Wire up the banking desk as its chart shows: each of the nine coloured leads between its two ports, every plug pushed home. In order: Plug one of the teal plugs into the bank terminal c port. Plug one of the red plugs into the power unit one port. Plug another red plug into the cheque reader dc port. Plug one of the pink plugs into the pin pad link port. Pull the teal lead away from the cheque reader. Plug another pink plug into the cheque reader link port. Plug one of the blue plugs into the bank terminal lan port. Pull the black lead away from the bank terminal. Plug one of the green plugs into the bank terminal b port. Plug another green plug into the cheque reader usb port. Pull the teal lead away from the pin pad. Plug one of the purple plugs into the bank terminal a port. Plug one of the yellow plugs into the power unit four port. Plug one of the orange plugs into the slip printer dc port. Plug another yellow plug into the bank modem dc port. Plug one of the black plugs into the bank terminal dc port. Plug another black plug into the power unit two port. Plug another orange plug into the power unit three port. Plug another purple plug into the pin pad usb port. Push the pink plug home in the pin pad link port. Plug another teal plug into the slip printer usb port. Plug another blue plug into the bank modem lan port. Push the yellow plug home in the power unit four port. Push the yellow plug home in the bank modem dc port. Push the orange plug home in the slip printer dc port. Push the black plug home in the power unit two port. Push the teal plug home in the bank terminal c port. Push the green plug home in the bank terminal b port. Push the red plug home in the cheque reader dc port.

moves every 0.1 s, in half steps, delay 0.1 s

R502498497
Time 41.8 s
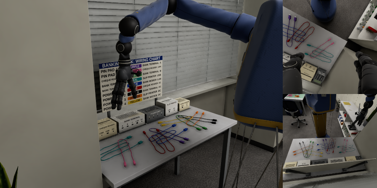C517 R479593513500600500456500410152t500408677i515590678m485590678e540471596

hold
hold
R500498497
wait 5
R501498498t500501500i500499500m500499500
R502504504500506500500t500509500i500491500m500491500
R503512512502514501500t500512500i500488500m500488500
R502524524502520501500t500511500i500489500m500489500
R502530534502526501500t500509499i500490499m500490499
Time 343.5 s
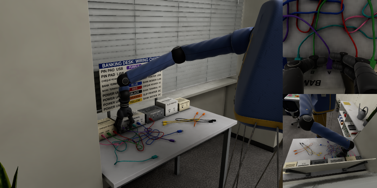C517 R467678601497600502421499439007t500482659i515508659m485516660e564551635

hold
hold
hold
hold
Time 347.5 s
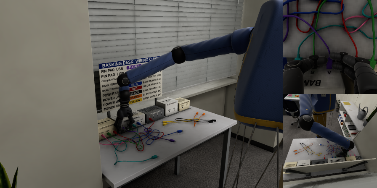C517 R467678601497600502421499439007t500482659i515508659m485516660e564551635

hold
hold
hold
hold
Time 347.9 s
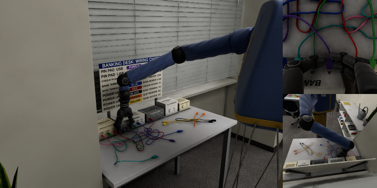C517 R467678601497600502421499439007t500482659i515508659m485516660e564551635

hold
hold
hold
hold
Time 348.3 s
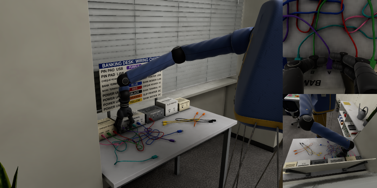C517 R467678601497600502421499439007t500482659i515508659m485516660e564551635

hold
hold
hold
hold
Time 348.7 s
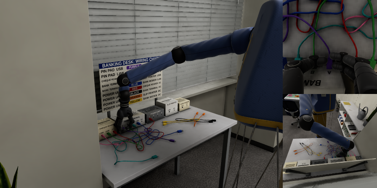C517 R467678601497600502421499439007t500482659i515508659m485516660e563551635

hold
hold
hold
hold
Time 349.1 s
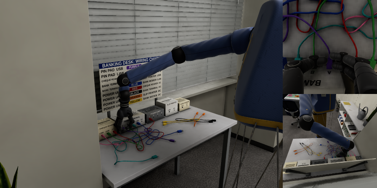C517 R467678601497600502421499439007t500482659i515508659m485516660e564551635

hold
hold
hold
hold
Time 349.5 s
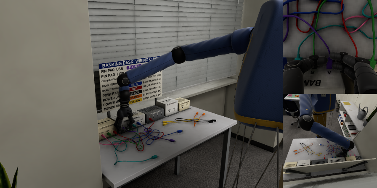C517 R467678601497600502421499439007t500482659i515508659m485516660e563551635

hold
hold
hold
hold
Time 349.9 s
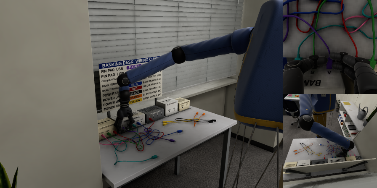C517 R467678601497600502421499439007t500482659i515508659m485516660e564551635

hold
hold
hold
hold
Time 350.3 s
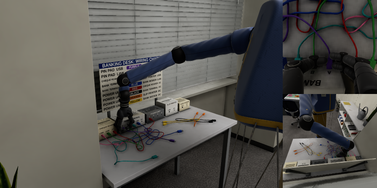C517 R467678601497600502421499439007t500482659i515508659m485516660e564551635

hold
hold
hold
hold
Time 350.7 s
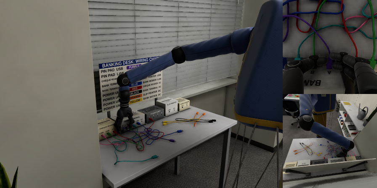C517 R467678601497600502421499439007t500482659i515508659m485516660e564551635

hold
hold
hold
hold
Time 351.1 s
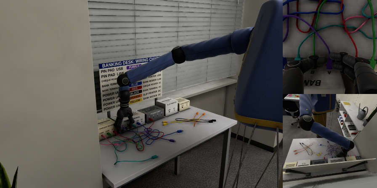C517 R467678601497600502421499439007t500482659i515508659m485516660e564551635

hold
hold
hold
hold
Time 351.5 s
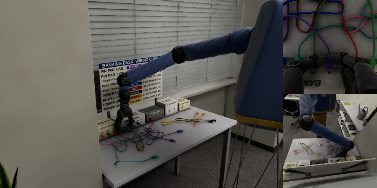C517 R467678601497600502421499439007t500482659i515508659m485516660e563551635

hold
hold
hold
hold
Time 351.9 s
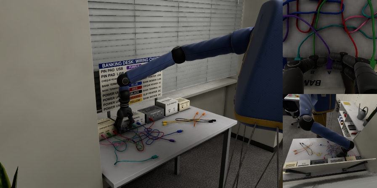C517 R467678601497600502421499439007t500482659i515508659m485516660e564551635

hold
hold
hold
hold
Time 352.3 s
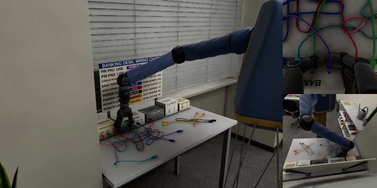C517 R467678601497600502421499439007t500482659i515508659m485516660e563551635

hold
hold
hold
hold
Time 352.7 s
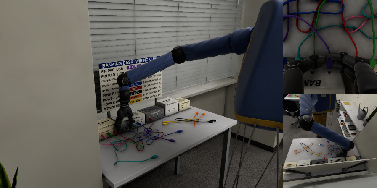C517 R467678601497600502421499439007t500482659i515508659m485516660e564551635

hold
hold
hold
hold
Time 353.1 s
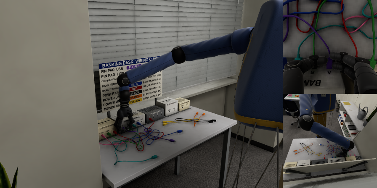C517 R467678601497600502421499439007t500482659i515508659m485516660e564551635

hold
hold
hold
hold
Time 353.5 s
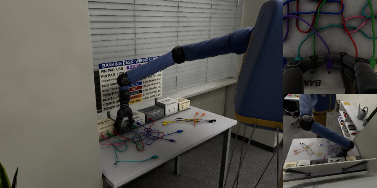C517 R467678601497600502421499439007t500482659i515508659m485516660e564551635

hold
hold
hold
hold
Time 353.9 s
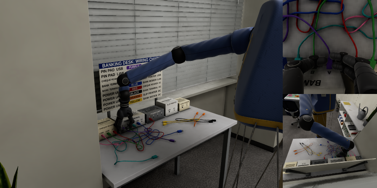C517 R467678601497600502421499439007t500482659i515508659m485516660e563551635

hold
hold
hold
hold
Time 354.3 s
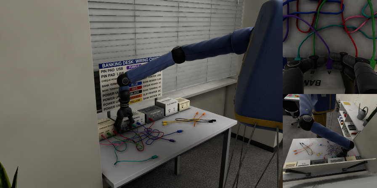C517 R467678601497600502421499439007t500482659i515508659m485516660e564551635

hold
hold
hold
hold
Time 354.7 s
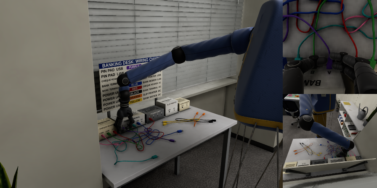C517 R467678601497600502421499439007t500482659i515508659m485516660e564551635

hold
hold
hold
hold
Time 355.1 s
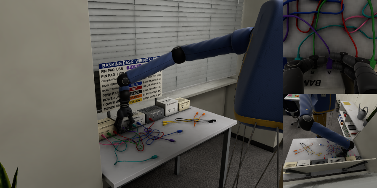C517 R467678601497600502421499439007t500482659i515508659m485516660e564551635

hold
hold
hold
hold
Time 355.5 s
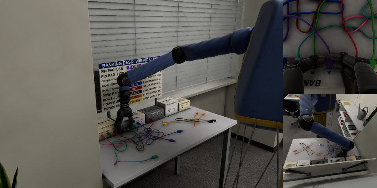C517 R467678601497600502421499439007t500482659i515508659m485516660e564551635

hold
hold
hold
hold
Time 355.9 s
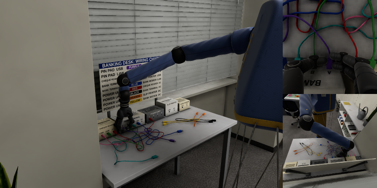C517 R467678601497600502421499439007t500482659i515508659m485516660e564551635

hold
hold
hold
hold
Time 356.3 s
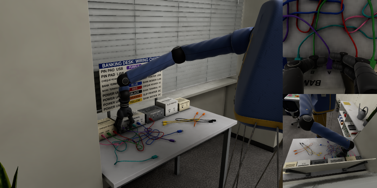C517 R467678601497600502421499439007t500482659i515508659m485516660e564551635

hold
hold
hold
hold
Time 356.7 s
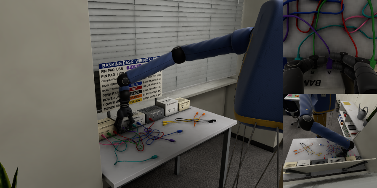C517 R467678601497600502421499439007t500482659i515508659m485516660e564551635

hold
hold
hold
hold
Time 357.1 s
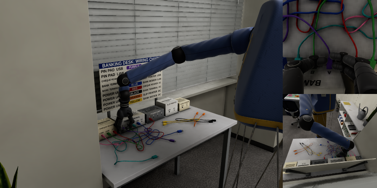C517 R467678601497600502421499439007t500482659i515508659m485516660e564551635

hold
hold
hold
hold
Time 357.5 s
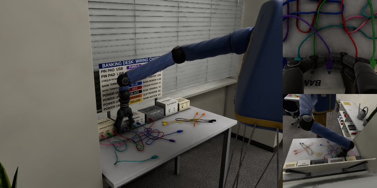C517 R467678601497600502421499439007t500482659i515508659m485516660e564551635

hold
hold
hold
hold
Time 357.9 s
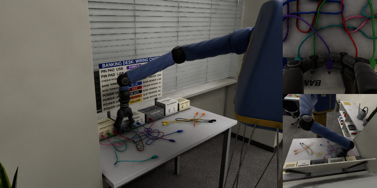C517 R467678601497600502421499439007t500482659i515508659m485516660e564551635

hold
hold
hold
hold
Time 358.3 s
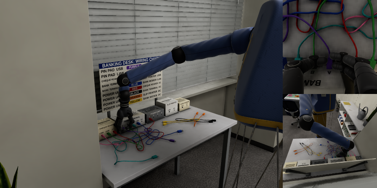C517 R467678601497600502421499439007t500482659i515508659m485516660e564551635

hold
hold
hold
hold
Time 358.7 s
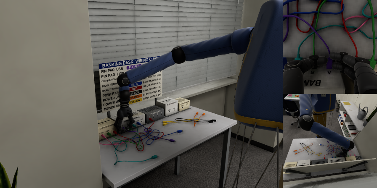C517 R467678601497600502421499439007t500482659i515508659m485516660e564551635

hold
hold
hold
hold
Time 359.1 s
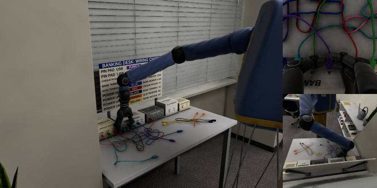C517 R467678601497600502421499439007t500482659i515508659m485516660e564551635

hold
hold
hold
hold
